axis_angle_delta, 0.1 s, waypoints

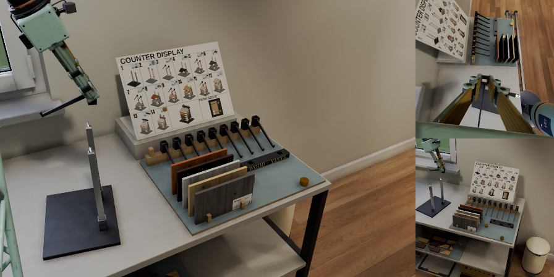R 653 -299 375, -1 -40 -92, -99 10 -3, 22. Base. Camera -311 -94 809, 73 -44 -53, -50 -86 2

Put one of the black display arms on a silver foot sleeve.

position: -1.1 2.7 -3.3; rotation: -0.61 0.29 -0.74 9.8; gripper: 1.0
base: 0.0 -0.1 0.0
